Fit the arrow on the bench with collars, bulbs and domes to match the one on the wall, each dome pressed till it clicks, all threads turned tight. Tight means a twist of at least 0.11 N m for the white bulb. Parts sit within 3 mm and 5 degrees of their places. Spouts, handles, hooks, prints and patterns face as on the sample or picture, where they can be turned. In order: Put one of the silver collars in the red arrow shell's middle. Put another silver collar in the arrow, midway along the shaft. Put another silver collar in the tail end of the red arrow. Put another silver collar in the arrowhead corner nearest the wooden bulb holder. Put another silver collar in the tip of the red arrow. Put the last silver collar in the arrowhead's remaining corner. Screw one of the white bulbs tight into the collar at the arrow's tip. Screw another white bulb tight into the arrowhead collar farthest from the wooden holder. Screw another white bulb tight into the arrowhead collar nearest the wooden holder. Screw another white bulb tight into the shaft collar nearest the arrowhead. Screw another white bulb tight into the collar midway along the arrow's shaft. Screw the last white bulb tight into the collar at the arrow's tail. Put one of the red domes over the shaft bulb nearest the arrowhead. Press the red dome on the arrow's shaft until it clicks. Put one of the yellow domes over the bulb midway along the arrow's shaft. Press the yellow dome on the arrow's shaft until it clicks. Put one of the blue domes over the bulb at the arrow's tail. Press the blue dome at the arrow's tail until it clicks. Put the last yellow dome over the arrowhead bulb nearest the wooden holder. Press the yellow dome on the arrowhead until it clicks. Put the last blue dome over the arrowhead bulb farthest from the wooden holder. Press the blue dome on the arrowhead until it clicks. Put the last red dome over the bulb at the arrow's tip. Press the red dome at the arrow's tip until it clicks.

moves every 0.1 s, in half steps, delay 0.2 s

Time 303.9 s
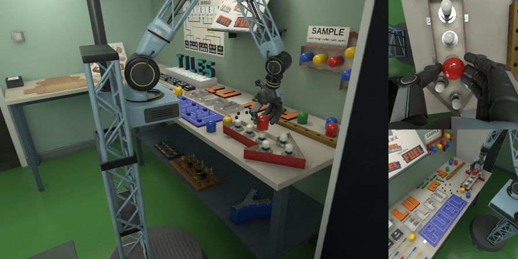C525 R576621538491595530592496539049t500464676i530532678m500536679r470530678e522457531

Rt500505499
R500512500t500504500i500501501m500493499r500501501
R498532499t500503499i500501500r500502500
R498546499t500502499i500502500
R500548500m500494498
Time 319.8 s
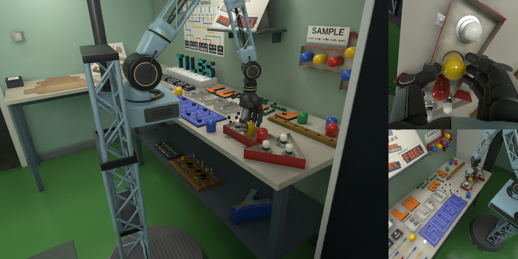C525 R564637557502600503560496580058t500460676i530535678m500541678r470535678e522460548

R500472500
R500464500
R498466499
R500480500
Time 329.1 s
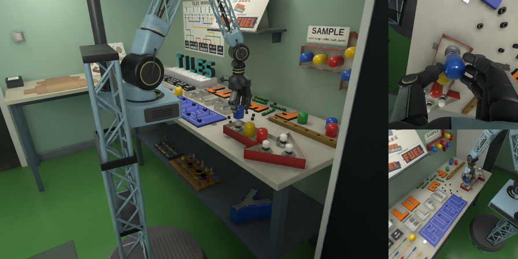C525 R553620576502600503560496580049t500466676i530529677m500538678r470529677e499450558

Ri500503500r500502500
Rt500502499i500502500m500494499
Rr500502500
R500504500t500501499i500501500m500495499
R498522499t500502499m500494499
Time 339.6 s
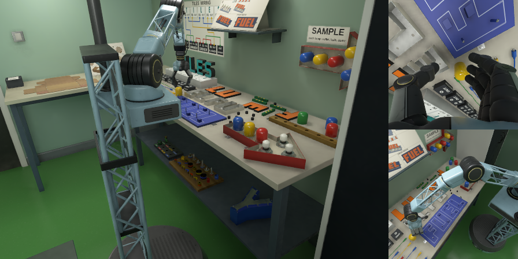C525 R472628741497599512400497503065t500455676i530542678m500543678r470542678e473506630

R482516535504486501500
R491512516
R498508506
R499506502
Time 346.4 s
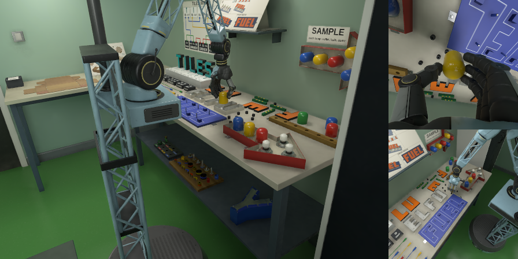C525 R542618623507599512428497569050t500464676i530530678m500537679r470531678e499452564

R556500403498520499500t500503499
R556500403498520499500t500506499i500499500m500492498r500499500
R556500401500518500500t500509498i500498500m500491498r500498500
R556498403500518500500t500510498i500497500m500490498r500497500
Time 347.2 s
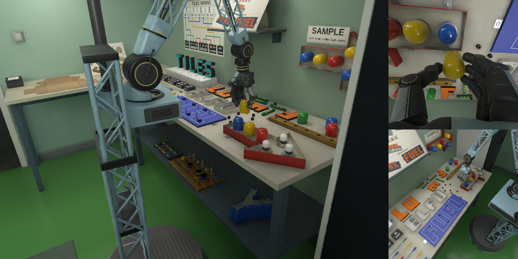C525 R565618584510599510449497586049t500464676i530529678m500537679r470530677e508450546

R556500401498518499500i500503500e519504462
R555500405498520499500t500502500m500494499r500502501e521506462
R555500405500520500500e524508459
R556500401500520500500t500505499i500499500m500491498r500499500e524510459
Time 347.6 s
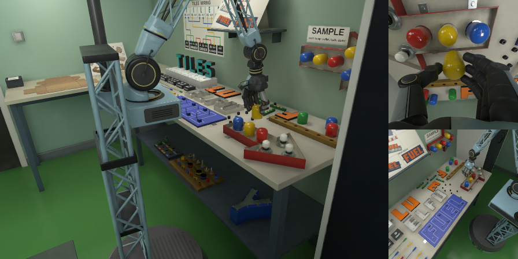C525 R577618564511599508461497592050t500464676i530530678m500537679r470531677e513451536

R556500401498520499500t500506499e523512461
R553500407499518498500e521512462
R549502414499516498500m500493499e522514467
R540504428500514500500t500505499r500501500e520514472
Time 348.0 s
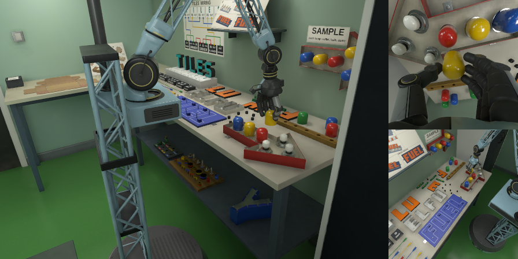C525 R590618541512599506477497597050t500463676i530530678m500537678r470531678e519454524

R528506452500510500500t500504499i500501500e515512481
R515506475m500494499e510508492
R505506491498502499500t500503499
R501506498t500504499
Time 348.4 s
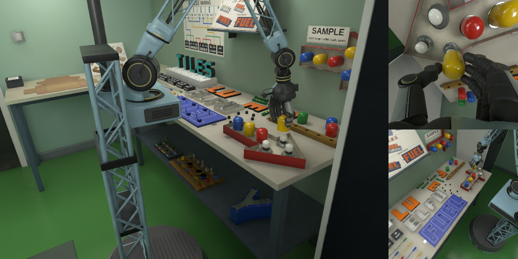C525 R598619528513599506485496599050t500464676i530530678m500537679r470531678e522456520

Rt500505499m500492498
R499502502t500507499i500499500m500491498r500499500
hold
hold
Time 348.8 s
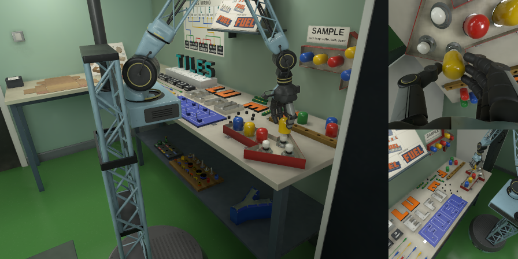C525 R598620527513599505486497599050t500463676i530531678m500537678r470531678e523457520

Rm500492499
Rt500505499m500493499
Rt500504499i500501500r500501500
Rt500503499m500493499
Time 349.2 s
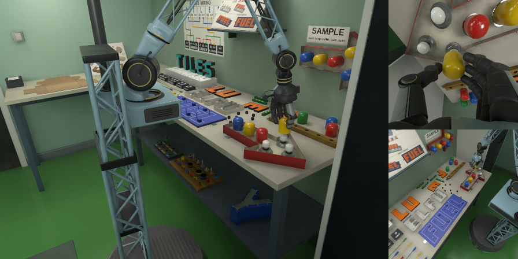C525 R598620527513599505486497599050t500464676i530530678m500537679r470531678e523457520

R500512500m500494499
R499534502
R499550504t500505499m500492498
R499550502t500507499i500499500m500491498r500499500
R500540500
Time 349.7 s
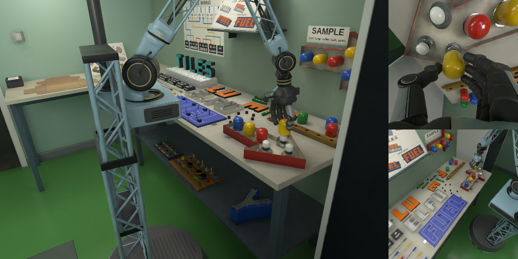C525 R598623527513599505486497599050t500463676i530531678m500537679r470531678e525459520

R500530500
R500520500m500492499
R502514501t500505499m500493499
R502510501t500504499
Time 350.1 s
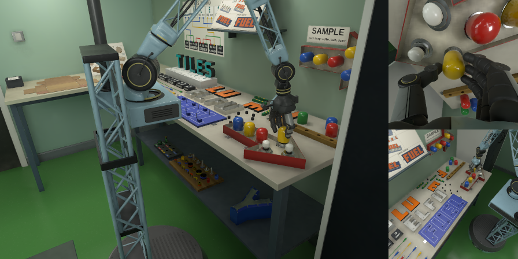C525 R598633528513599505486497599050t500464676i530530678m500537678r470531678e532464520

R501510498t500503499i500501500m500493499r500501500
R499512498
R498512499m500494499
R498508501t500504499m500492498
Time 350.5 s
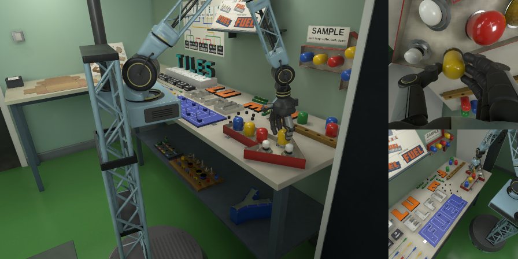C525 R598635528513599505486497599050t500464676i530530678m500537679r470531678e533466520

R500504500t500506499i500499500m500491498r500499500
Rt500507499
Rt500508499i500498500r500498500
hold
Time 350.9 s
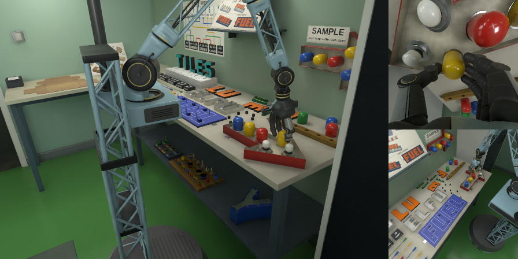C525 R598637528513599505486497599050t500463676i530531678m500536678r470531678e534467520

Rt500504499i500499500m500495499r500499500
Rt500499500i500501500m500499500r500501500
Ri500502500m500500501r500502500
Rt500499500i500503500m500501500r500503500
Rt500499500
Rt500498500i500502500m500501500r500502500
Rt500496500i500503500m500503500r500503500
Rt500496500m500502500
Rt500498500i500504500m500501500r500504500
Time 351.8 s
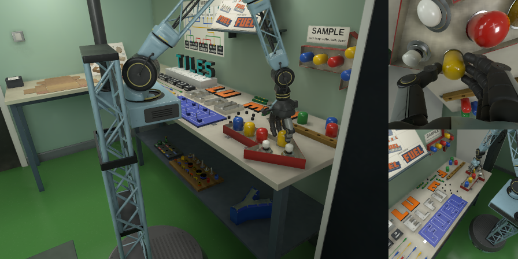C525 R598637528513599505486497599054t500462676i530532678m500539678r470533678e534467520

Ri500504500m500499500
R500492500t500501500m500498500
R500478500
R500466500
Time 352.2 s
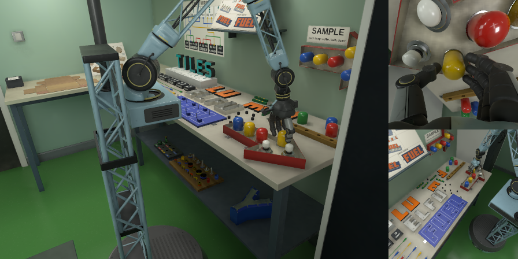C525 R598636528513599505486497599057t500459676i530537678m500540679r470537678e534466520

R498464499
R500472500
R500488500502500501500
hold
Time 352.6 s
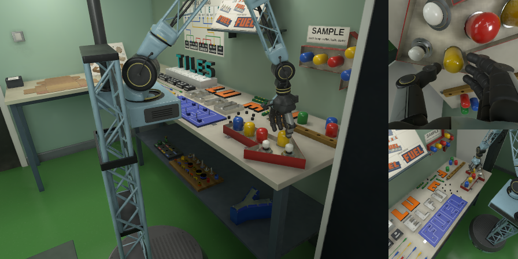C525 R598630528513599505486497599056t500460676i530537678m500539679r470537678e530462520

hold
hold
R499496502t500504500i500497501m500496500r500497501
R500496500t500507500i500494501m500492500r500494501
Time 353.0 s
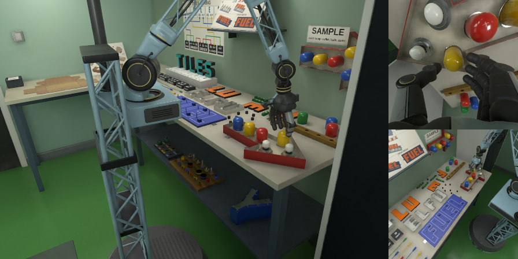C525 R598629528513599505486496599056t500460676i530537678m500539679r470537678e530462519

Rt500510500i500491500m500489499r500490500
Rt500512500i500489500m500488500r500489500
Rt500512500i500488500m500488500r500488500
Rt500503499i500498499m500498499r500498499
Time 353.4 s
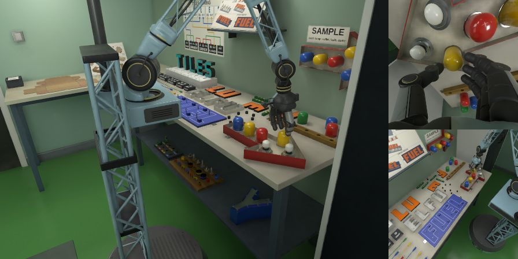C525 R598629528513599505486496599037t500469676i530529678m500529678r470528678e529462519

Rt500513496i500493498m500493498r500493498
Rt500502500i500497500m500497500r500497500
Rt500503501
Rt500499500i500501500m500500501r500501500
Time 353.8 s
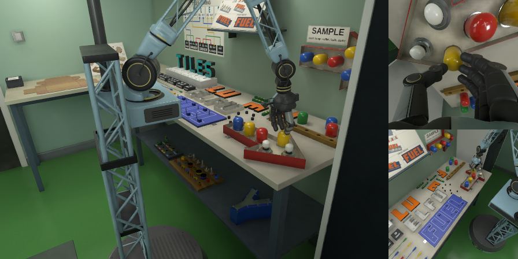C525 R598629528513599505486496599020t500479674i530522677m500522677r470521677e529462519

R500504500t500502499i500500499m500499499r500500499
R500508500
R500512500m500499499
R501514498
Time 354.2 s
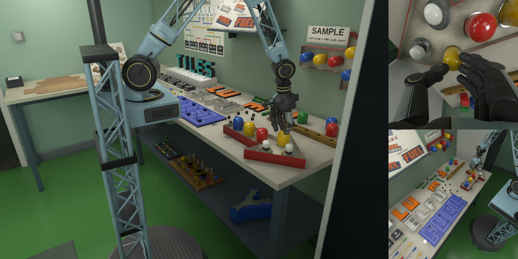C525 R598629528513599506486496599020t500479674i530521677m500523678r470520677e530462519

R501520498
R500524500
R500530500
R500534500
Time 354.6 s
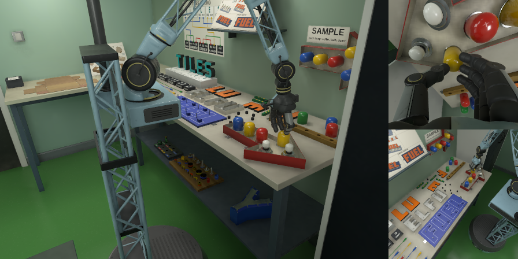C525 R598630528514599506486496599022t500480674i530521677m500525677r470520677e530463519

hold
hold
R499522502i500501500
R499512502t500494502i500506501m500500501r500506501
R499502502t500483503i500515501m500509501r500515501
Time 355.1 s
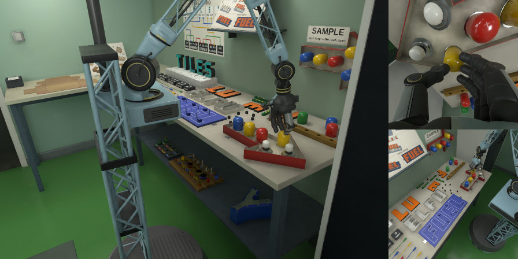C525 R598630527514599505486497599023t500480673i530521677m500527677r470520677e531463519

R501492502t500476503i500520501m500516501r500521501
R511492507t500475502m500516500r500517500
R525494515501498498500e507504519
R549500532501496498500t500493500i500504500e519516528
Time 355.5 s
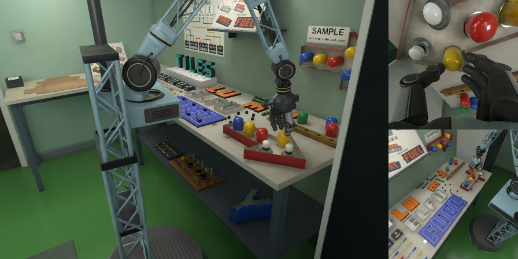C525 R599629528513599505486497599048t500465676i530536678m500536678r470536678e530463519

R570502548499496498500t500498500e529526531
R584504556499494498500e535534532
R591502560501494496500e536538535
R593502563501494496500
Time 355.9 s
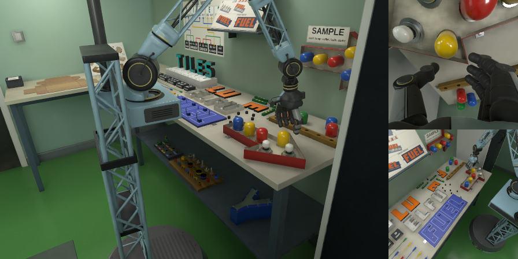C525 R610629536514599505483497599065t500455676i530542678m500543678r470542678e533466524

R592502565501494496500
R593502563502494494500
R595502561502494494500
R595500563502492494500
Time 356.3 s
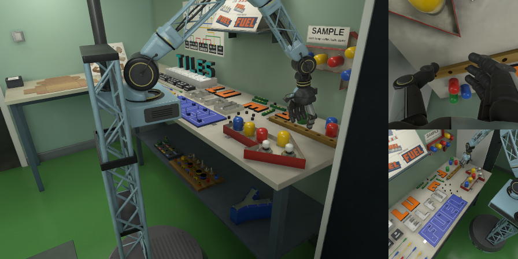C525 R630630549516599507479497598065t500455676i530542678m500543678r470542678e541475531

R592502565502492494500
R593502561502494494500
R594502559501494496500e537568533
R588502557501494496500
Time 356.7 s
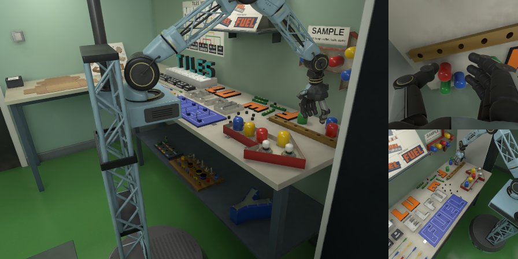C525 R652630564518598509473497596065t500455676i530542678m500543678r470542678e552490538

R580506555502494494500
R559506541
R539506523501498496500
R520506510
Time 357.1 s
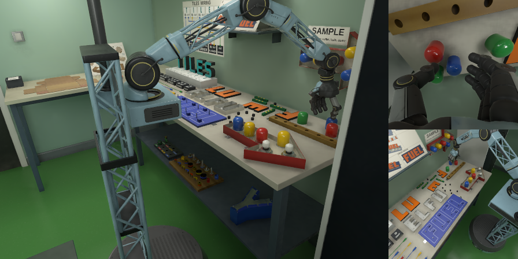C525 R669631575519598510469497595065t500455676i530542678m500543678r470542678e559505544

R510506503
R502508501
hold
R500502500
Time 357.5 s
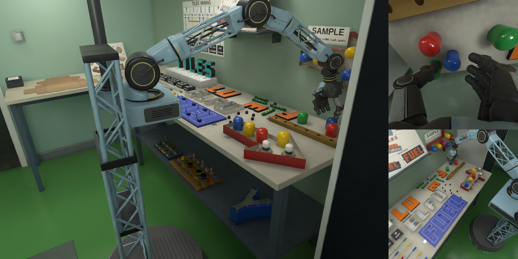C525 R672632577520597510469497595065t500455676i530542678m500543678r470542678e560508544

hold
hold
R510520503
R519538505
R523548508
